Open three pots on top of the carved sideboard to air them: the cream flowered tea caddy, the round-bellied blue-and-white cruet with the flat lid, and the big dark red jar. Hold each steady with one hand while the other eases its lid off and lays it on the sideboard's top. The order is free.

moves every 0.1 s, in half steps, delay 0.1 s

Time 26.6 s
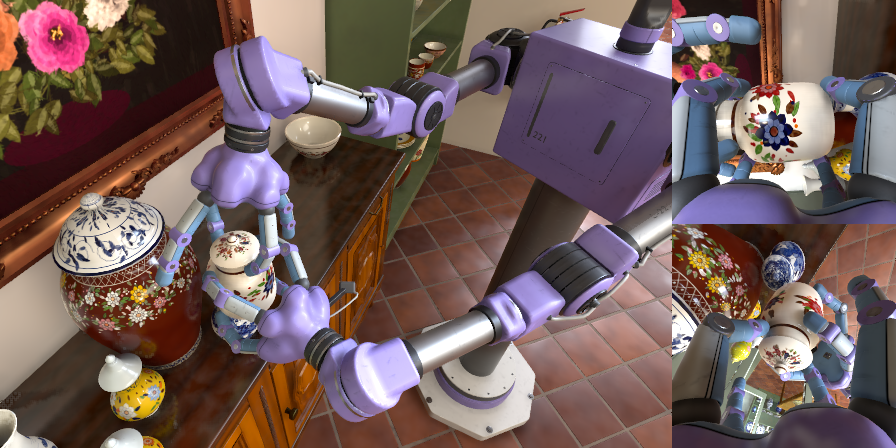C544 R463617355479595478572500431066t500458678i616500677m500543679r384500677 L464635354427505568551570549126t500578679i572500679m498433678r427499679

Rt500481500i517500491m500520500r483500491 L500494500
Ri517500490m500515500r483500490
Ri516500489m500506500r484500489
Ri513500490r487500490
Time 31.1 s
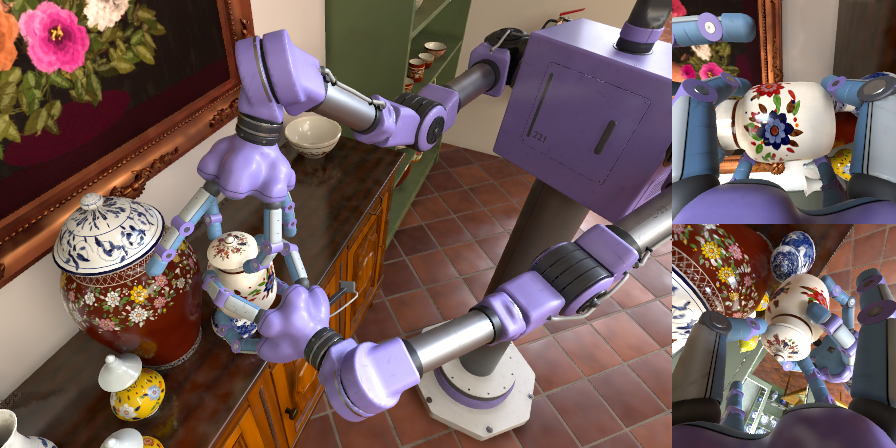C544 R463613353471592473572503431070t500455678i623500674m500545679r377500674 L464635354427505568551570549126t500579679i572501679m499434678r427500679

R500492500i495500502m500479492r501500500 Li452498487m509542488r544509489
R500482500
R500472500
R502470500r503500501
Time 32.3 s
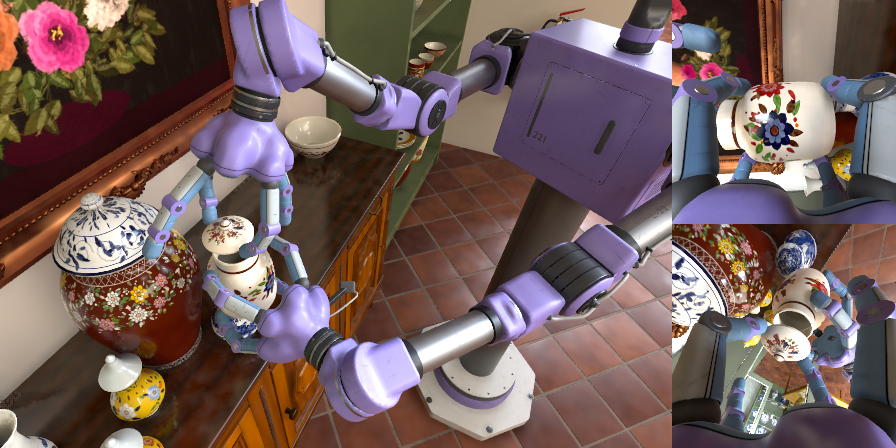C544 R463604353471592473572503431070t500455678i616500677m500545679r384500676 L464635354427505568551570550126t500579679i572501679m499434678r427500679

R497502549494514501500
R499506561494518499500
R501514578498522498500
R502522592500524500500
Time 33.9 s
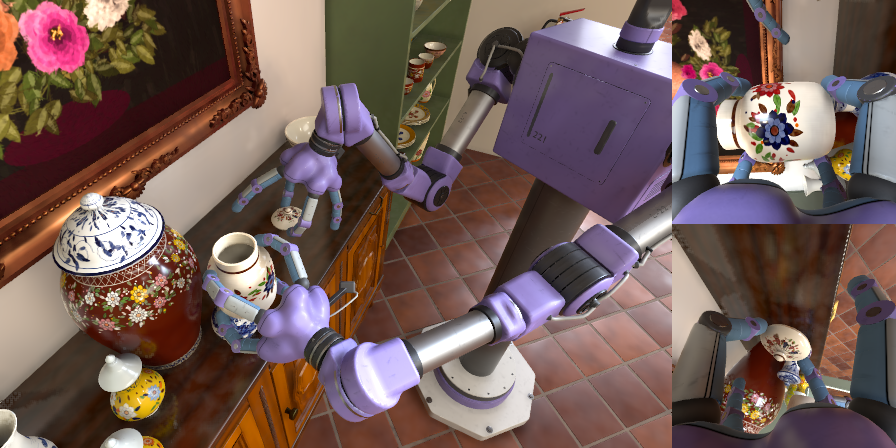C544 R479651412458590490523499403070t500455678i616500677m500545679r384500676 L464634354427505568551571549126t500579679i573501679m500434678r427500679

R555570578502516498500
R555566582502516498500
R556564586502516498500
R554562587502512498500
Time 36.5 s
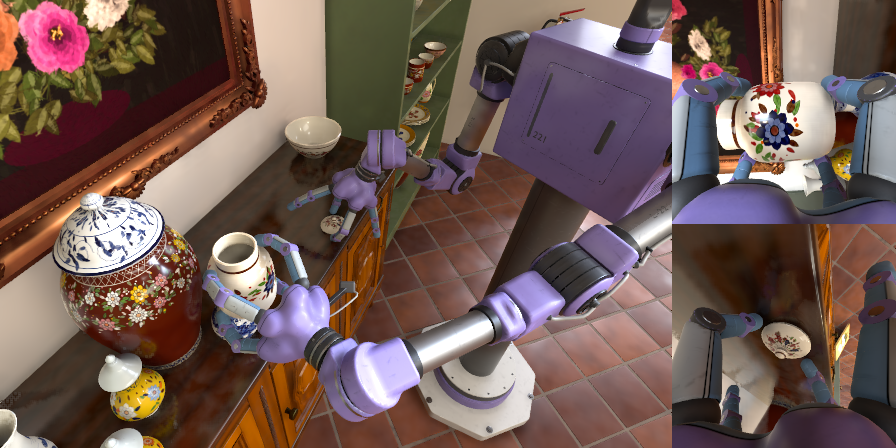C544 R503693451458591499503500400089t500446679i636500666m500555679r365500666 L464634354427505568551570550126t500579678i573501679m500434678r427501679

Ri505500496r496500496
Ri506500495m501500500
R500498502i505500496
R506484501i505500496m501499500r497500497
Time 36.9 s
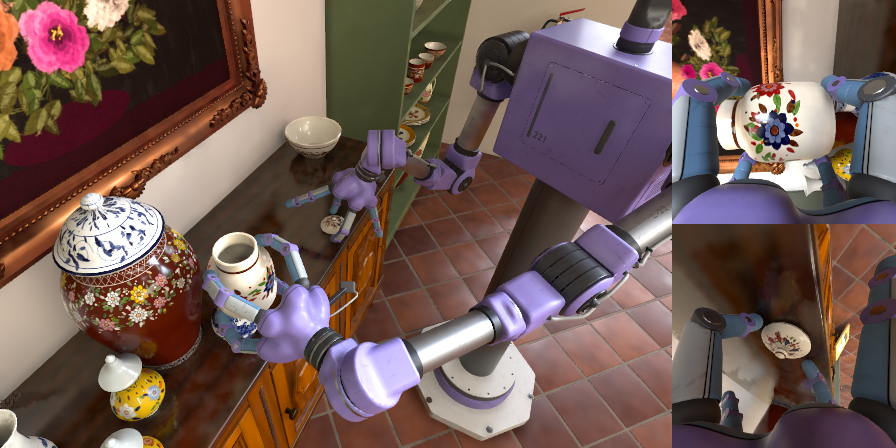C544 R503693451458591499503500400091t500447679i639500663m500557679r359500662 L464634354427505568551570550126t500579678i573501679m500434678r427501679

R512468501i505500496m500498500
R520458500i503500497m500497500r497500497
R520452502502500498500r497500497
R515438494498500500500r494500495
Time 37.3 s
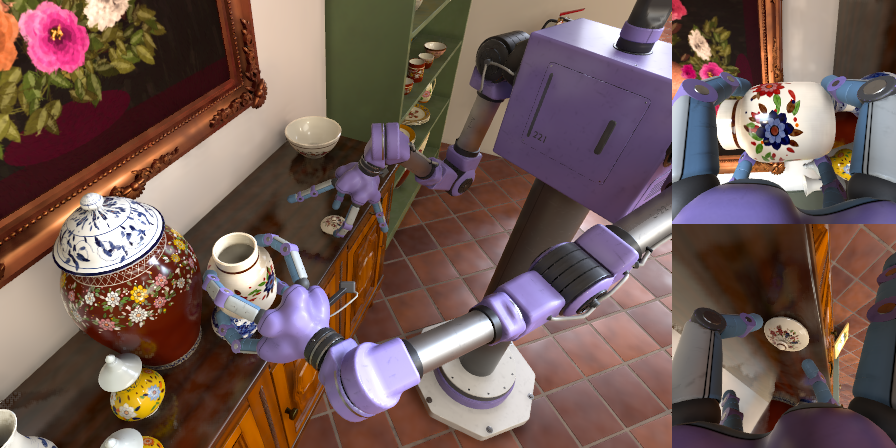C544 R505687451458591499503500400089t500447679i644500659m500555679r360500663 L464635354427505568551570550126t500579678i573501679m500434678r427501679

R504424481492496505500i501500499
R488412461487490511500r495500496
R471406441485484514500r497500497
R462408428485480514500
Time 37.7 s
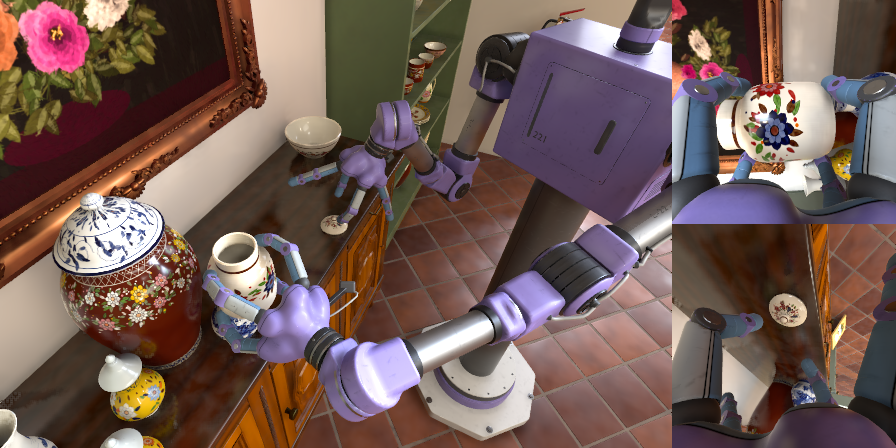C544 R506672447454589493506495400088t500447679i646500658m500554679r355500659 L464634354427505568551571549126t500579678i573501679m500434678r427501679

R458412426487480513500
R456414424491482511500 Lm513539489r542512490
R455414420493482509500
R457414418497480508500
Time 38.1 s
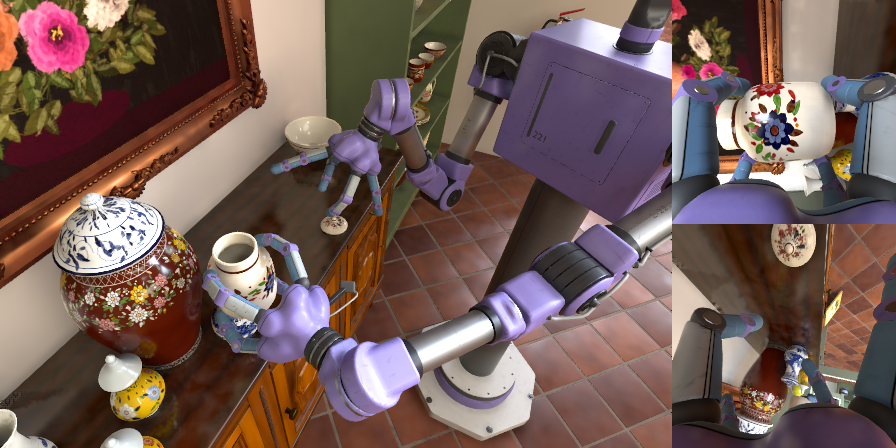C544 R497653431449583479521488403088t500447679i646500658m500554679r354500658 L464634354427505568551571550126t500579678i573501679m500434678r427501679

R457414420499480510500
R459416418503480510500
R459416418505480508500
R461416416507478507500
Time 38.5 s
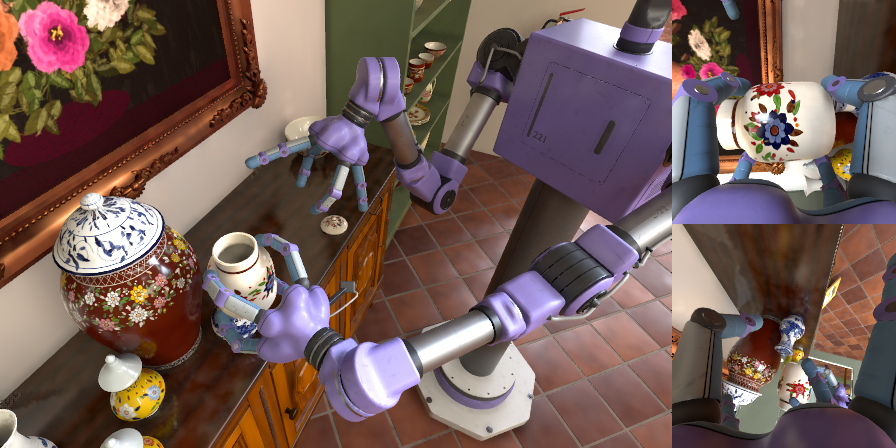C544 R488635412449581471536490407088t500447679i646500658m500554679r354500657 L464635354427505568551570550126t500579678i573501679m500434678r427501679

R461418416509480505500
R463422416510480503500
R463426418512480501500
R465430417514482498500
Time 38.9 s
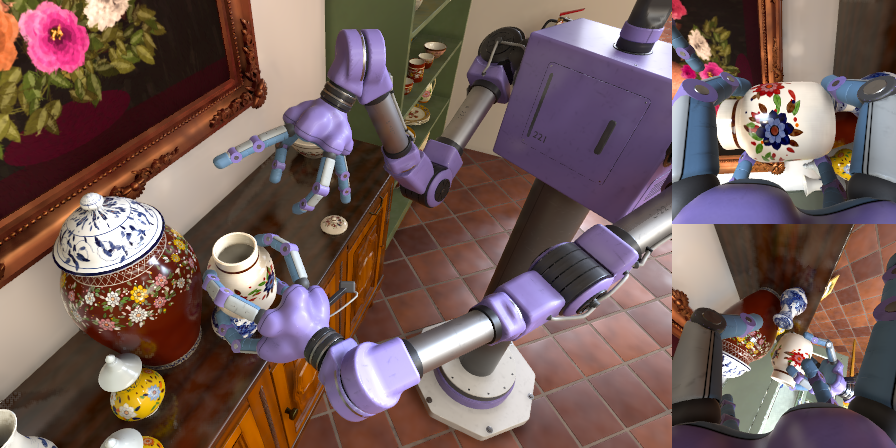C544 R479617394451582469550497413088t500447679i646500658m500554679r354500657 L464634354427505568551570550126t500579678i573501679m500434678r427501679

R467436419514484496500
R470446425511484493500
R472458431511484491500
R475468436511486491500
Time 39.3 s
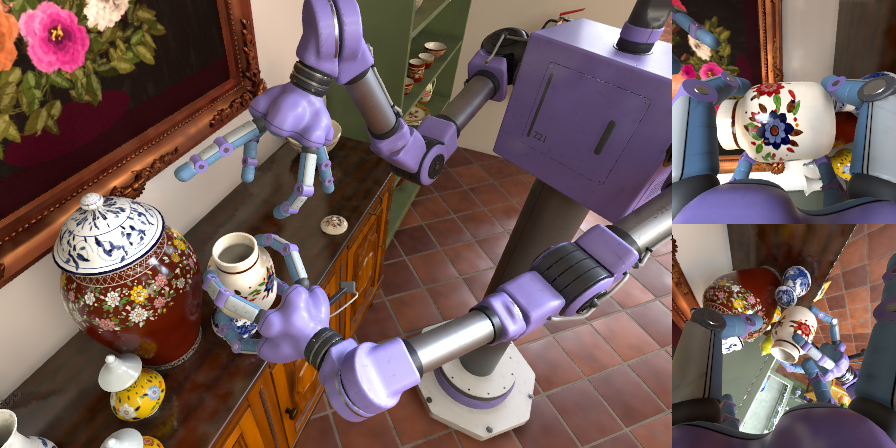C544 R473604376459587473561504421088t500447679i646500658m500554679r354500657 L464635354427505568551570550126t500579678i573501679m500434678r427501679

R480474442511488489500
R485482451511490489500 Lm514538489r541513490
R488488461509492491500
R490498467507494491500
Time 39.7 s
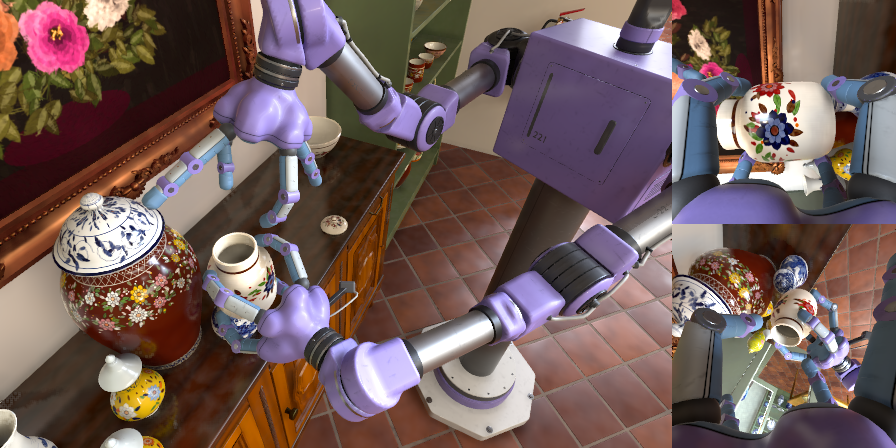C544 R469598363471593479569506428088t500447679i646500658m500554679r354500657 L464635354427505568551570550126t500579678i573501679m500434678r427501679

R493510471507496489500 Li452498487
R493522475505496491500
R487534477
R482542482
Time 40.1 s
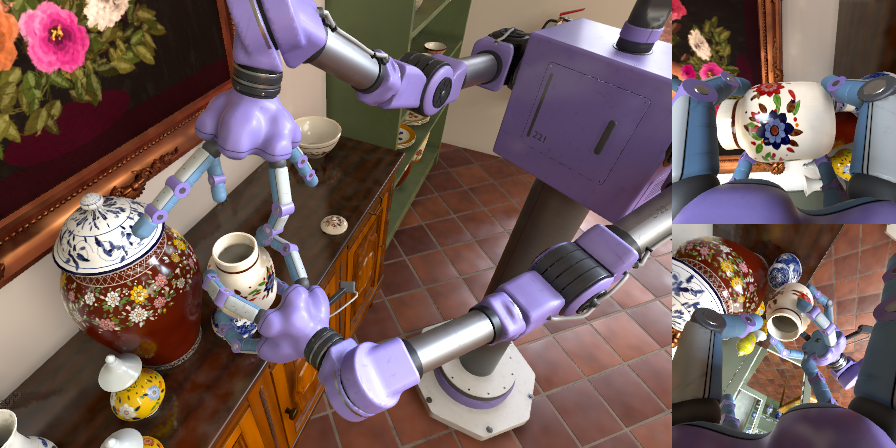C544 R468599358478596484572505431088t500447679i646500658m500554679r354500657 L464635354427505568551570550126t500579678i573501679m500434678r427501679

R485546490
R492540497500500500500
R496524498
hold
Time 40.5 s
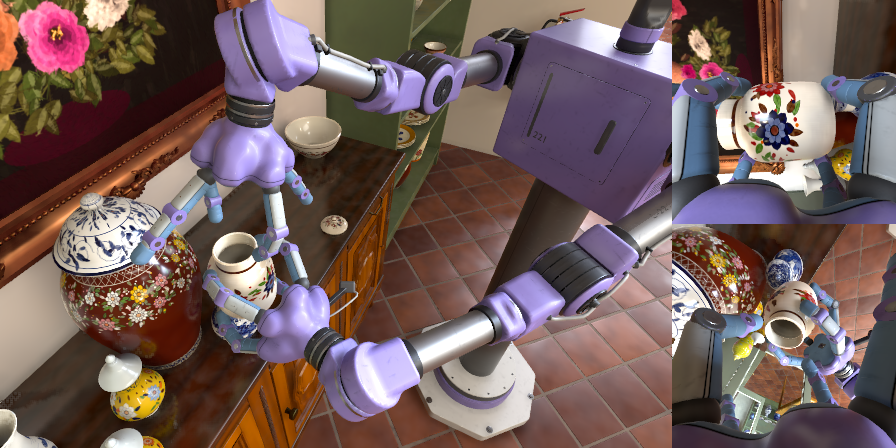C544 R466608355478596484572505431088t500447679i646500658m500554679r354500657 L464635354427505568551570550126t500579678i573501679m500434678r427501679

R500500500
hold
hold
R498508500496500500500 L500498500498500500500
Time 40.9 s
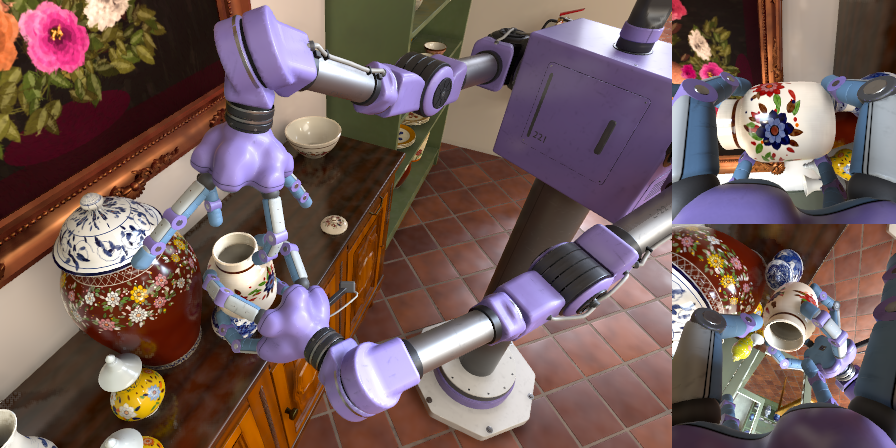C544 R465609355478596484572505431088t500447679i646500658m500554679r354500657 L464635354427505568551570550126t500579678i573501679m500434678r427501679

R494516503492500499500 L500498500494500503500
R492532505492502497500 L500498502492500505500
R495538507494500497500 L500498502492500505500
R496538500496500498500
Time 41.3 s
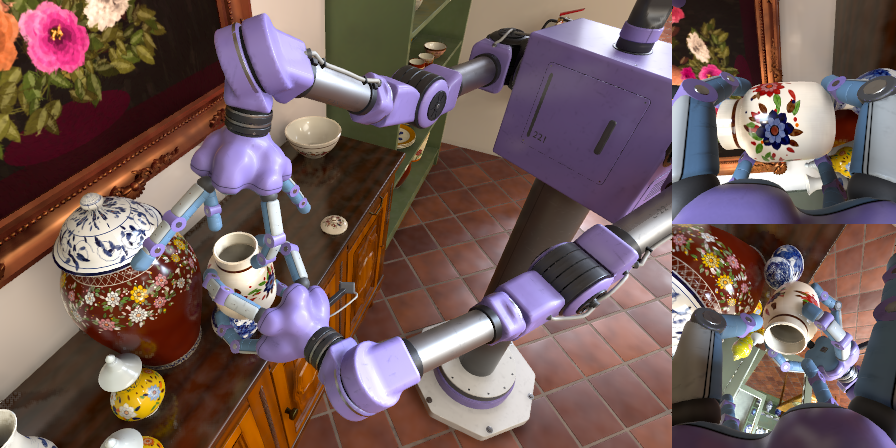C544 R464612355479596479572501431088t500447679i646500658m500554679r354500657 L464635354427506568550573547126t500579678i573501679m500434678r427501679

R494530497498500500500
R495518494
hold
R498500500
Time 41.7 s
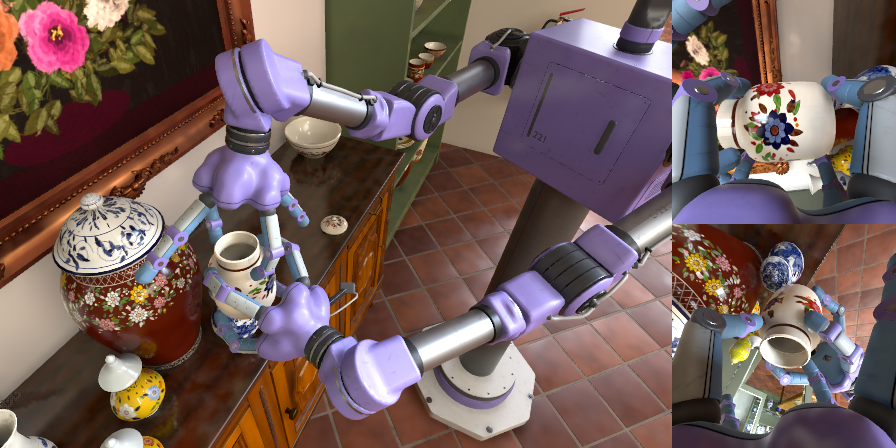C544 R463618355479595478572499431088t500447679i646500658m500554679r354500657 L464635354427506568549575546126t500580678i573501679m500434678r427501679

R500500500
hold
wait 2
L502496502
hold
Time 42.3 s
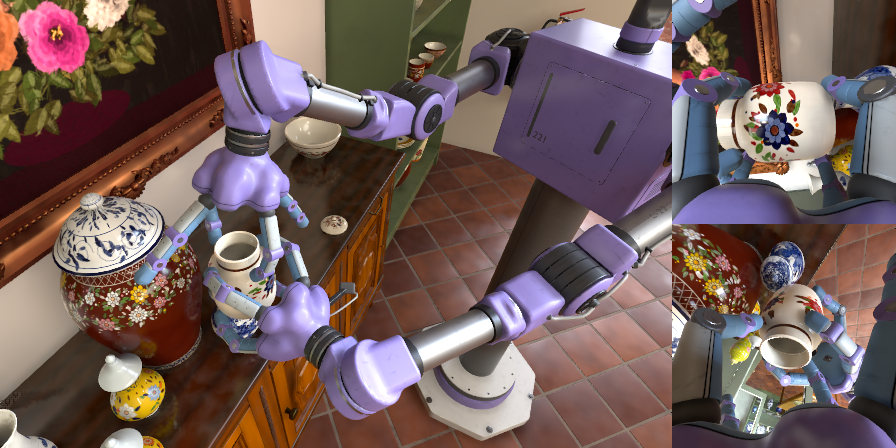C544 R463619355479595478572500431088t500447679i646500658m500554679r354500657 L464634354427506568549574546126t500580678i573501679m500434678r427501679

hold
hold
Rt500504500m500495500
hold
Rt500504500 Lm514537490r540514490
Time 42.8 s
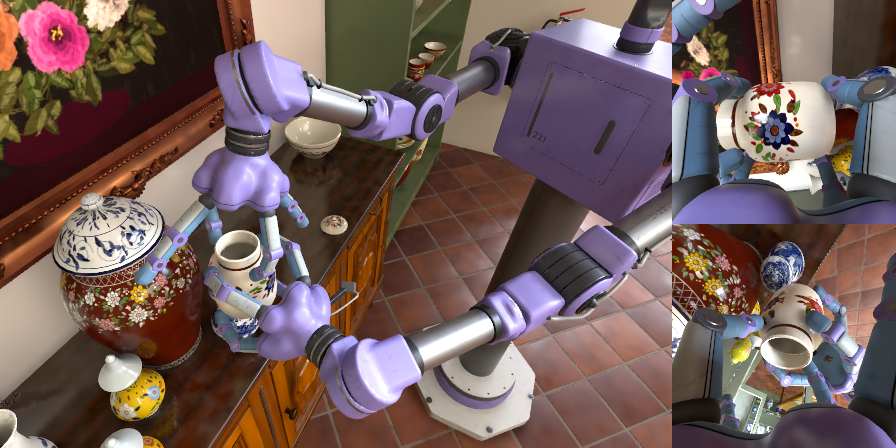C544 R463619355479595478572500431083t500449679i646500658m500551679r354500657 L464634354427506568549574546126t500580678i573501679m500434678r427501679

Rt500504500m500495500
Rt500504500
Rt500504500m500496500
Rt500501500m500496500
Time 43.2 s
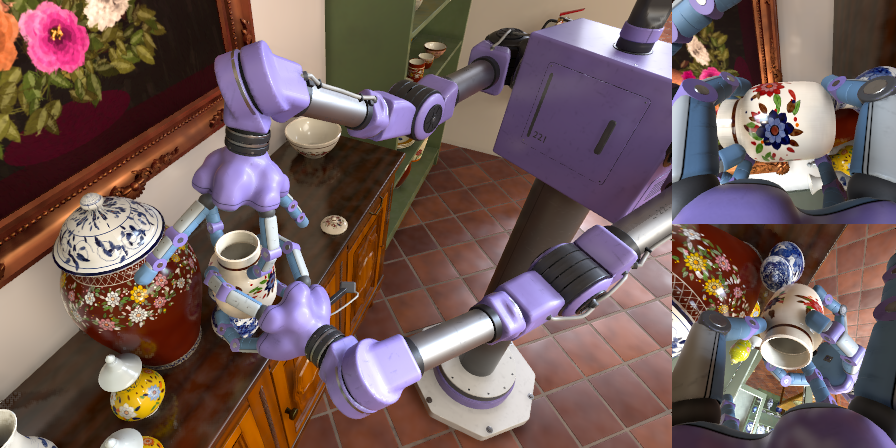C544 R463619355479595478572500431073t500453679i646500658m500546679r354500657 L464634354427506568549574546126t500580678i573501679m500434678r427501679

Rt500499500m500496500
Rm500496500
Rt500506498i499500501m500493497r502500501
Ri496500503r504500504 Li451498486
Ri495500504m500494498r505500504
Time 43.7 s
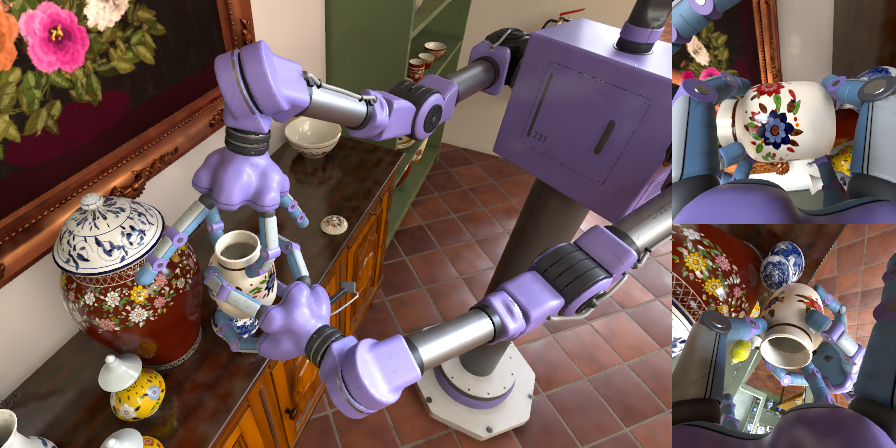C544 R463618355479595478572499431067t500455678i645500658m500542678r355500658 L464634354427506568549574546126t500580678i573501679m500434679r427501679

Ri495500504r505500504
Ri497500503
Rr502500501
Ri498500501r501500501
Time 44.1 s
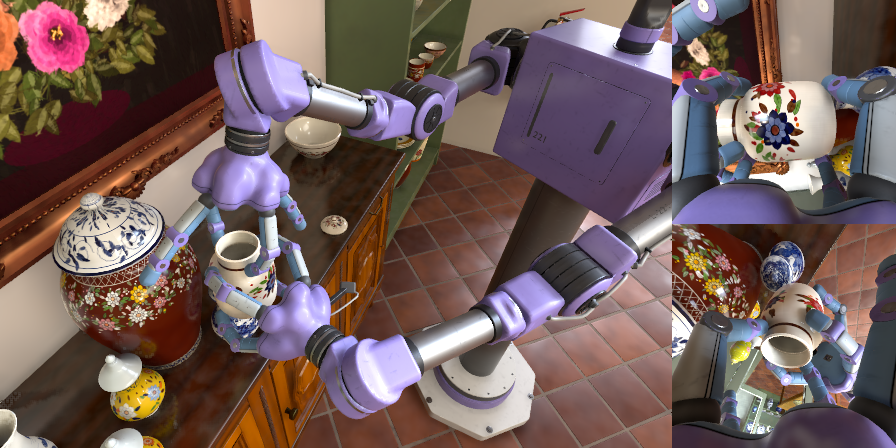C544 R463618355479595478572499431065t500456678i640500662m500541678r361500663 L464634354427506568549574546126t500580678i573502679m500434679r427502679

Ri498500501
hold
hold
R500500500
R500498500
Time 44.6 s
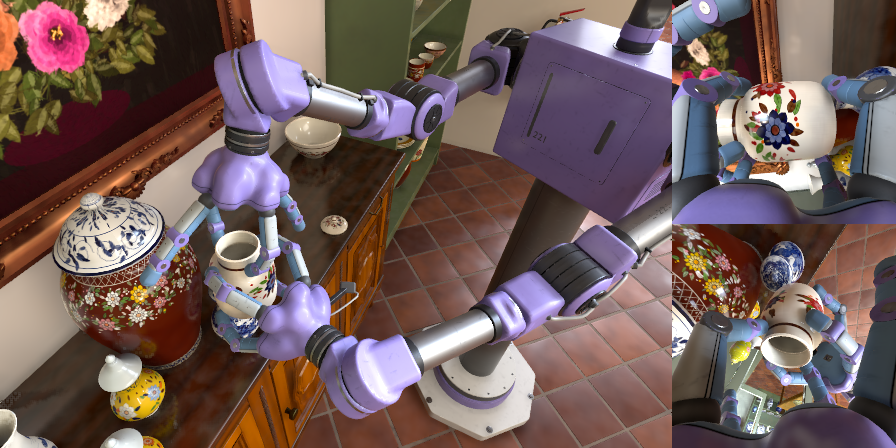C544 R463618355479595477572499431065t500457678i638500664m500541678r361500664 L464634354427506568549574546126t500580678i573502679m500434679r427502679

hold
hold
Rt500503500
Lm514536490
Rm500495498
Rt500504499m500494499
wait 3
R500498500t500502499m500497499
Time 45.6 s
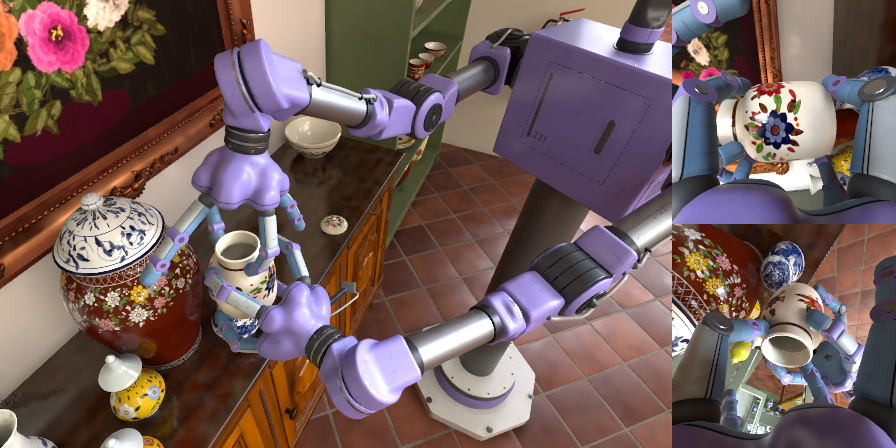C544 R463618355479595478572499431064t500457678i638500664m500541678r361500664 L464634354427506568549574546126t500580678i573502679m500434679r427502679

Rt500501500m500500499
Rt500498500m500502500 Li452499487
Rt500495500m500505500
Rt500496500m500504500
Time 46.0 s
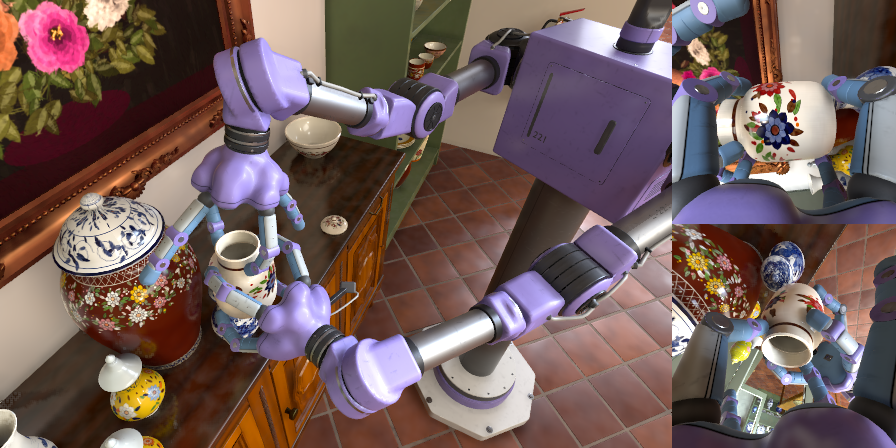C544 R463618355479595478572500431066t500456678i638500664m500542678r361500664 L464634354427506568549574546126t500580678i573502679m500434679r427502679

Rt500498500i502500499m500504500r498500499
Ri505500496r496500497
Ri506500496m500502500r495500496
Rt500499500i505500496r496500497 L500498500
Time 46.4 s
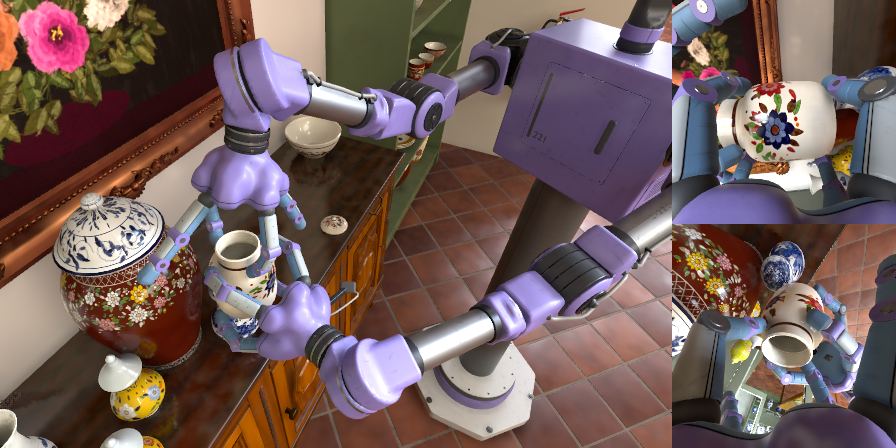C544 R463618355479595478572500431074t500453678i641500662m500546678r358500661 L464634354427506568549574546126t500580678i573502679m500434679r427502679

Rt500504501i504500497m500496501r496500496
Rm500496501
Rt500505500m500496500
Rt500501500m500494500
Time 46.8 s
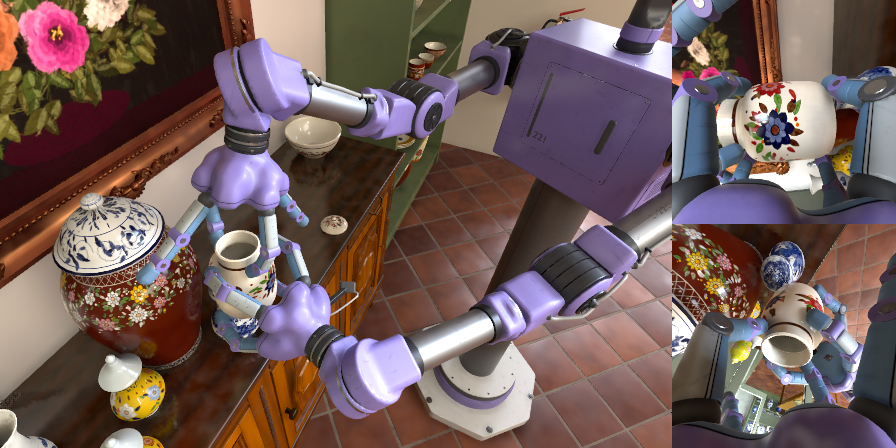C544 R463618355479595478572500431068t500456679i646500658m500544679r358500661 L464634354427506568549574546126t500580678i573502679m500434679r427502679

hold
Rm500495500
Rt500507498m500492497
Ri498500502r498500498
R500500502t500508498i497500502m500492497r499500499
Ri497500503m500491497 Lm514535491r539514491
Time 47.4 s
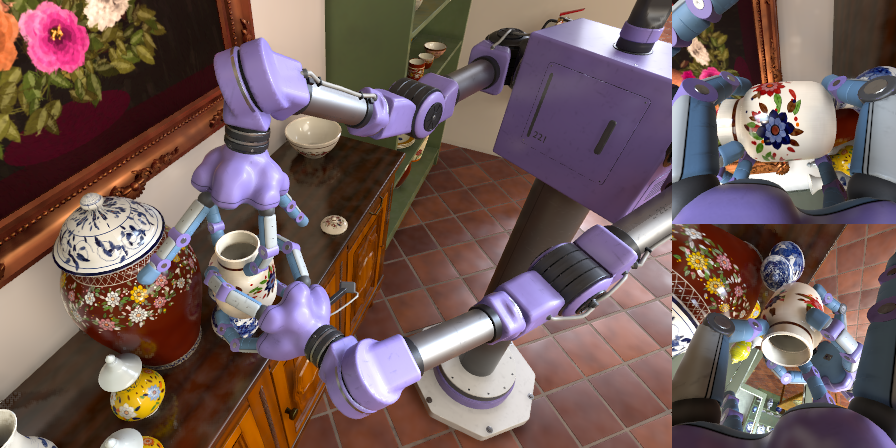C544 R463618355479595478572499431063t500457679i645500658m500540679r359500662 L464634354427506568549574546126t500580678i573502679m500434679r427502679

Rt500508497i497500502m500489496r499500499
R500500500t500509497i495500504m501488496
Rm501487495r499500499
Rt500510496i495500504m501485494
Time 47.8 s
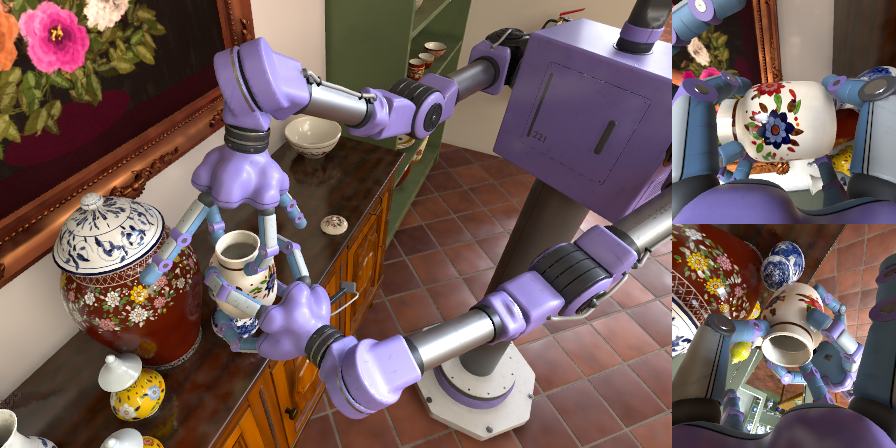C544 R463618355479595477572499431062t500459679i640500662m500540679r362500664 L464634354427506568549575546126t500580678i573502679m500435679r427502679

hold
Rt500511496i496500503m501483493r498500498
Rt500512496m501481493
Rt500513495i497500502m501480492r498500498
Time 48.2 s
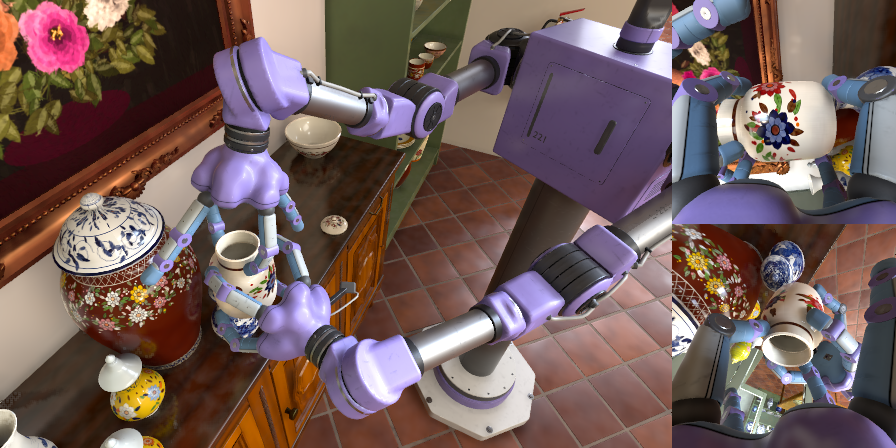C544 R463618355479595477572499431061t500459679i635500666m500540679r364500666 L464634354427506568549575546126t500580678i573502679m500435679r427502679

hold
Rt500514495i498500501m501478491r497500497 Lt500472497i463499492m505527494r531506494
Rt500515494i497500502m501477490r496500497 Lt500490500i487500499m504509499r510504499
Ri497500502m501476489r496500497 Lt500501500i501500500m500499500r499500500
Rt500517493i497500502m501475488 Lt500503500i503500500m501497500r497500500
Lt500503500i505499500m501495500r496500500
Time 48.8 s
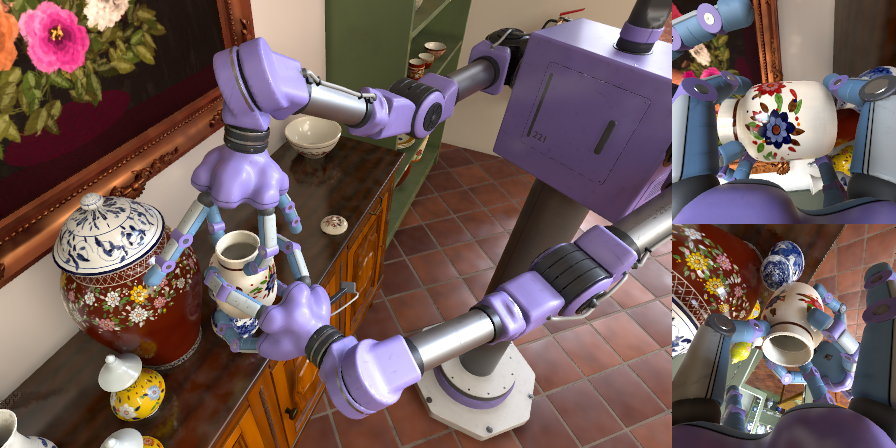C544 R463618355480595477572499431061t500459679i630500669m500540679r367500668 L464634354427506568548575546129t500583678i574503679m500434679r425502679

Rt500518493i498500501m501473488r498500498 Li507498500m500485500r495499500
Rt500518492i498500501m500472486 Lt500499501i505498500m500488500r496499500
Rt500516493i497500501m499476489r498500498 Lt500496501i502498500r498499500
Rt500517493i498500501m500477489 Li500497500r500499500
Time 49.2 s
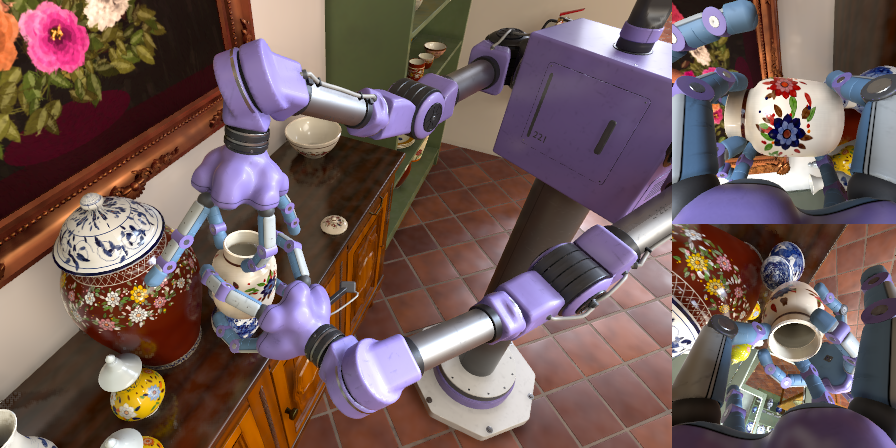C544 R463618355479595478572499431048t500465677i628500671m500532676r369500670 L464634354427506568548575546145t500587678i581503679m500422679r419501679

Rt500518492i498500501m500476488r496500497 Lt500497500i500496500
Rt500519491i498500501m500475487 Lt500497500
Rt500520491m499473486 Li499496500
Rt500520490i498500501m499472485r496500497 Lr501500500
Rt500521490i498500502m500471485
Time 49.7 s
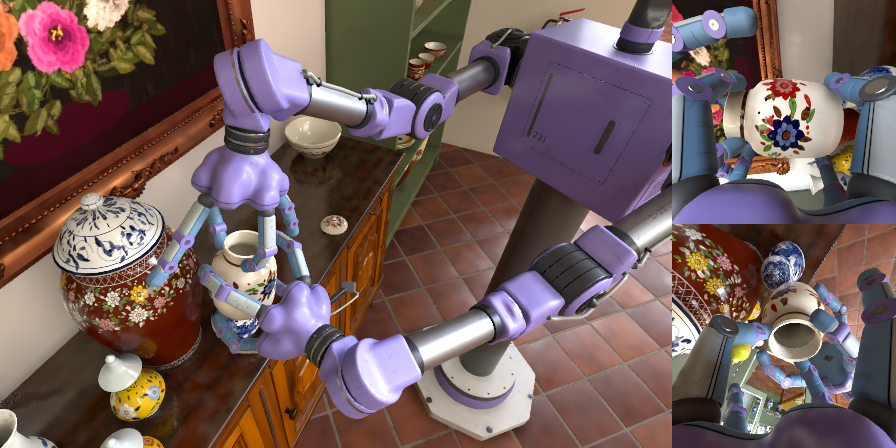C544 R463618355479595478572500431047t500465677i624500672m500532676r371500671 L464634354427506568549575545144t500584679i581501679m500420679r419500679

Rt500522489i497500502m500470483r497500498
Rm500468483
Rt500523489i497500501m500467482r497500498 Lt500497500i499499500m500505500
Rt500524488i497500501m500466481 Lt500498500
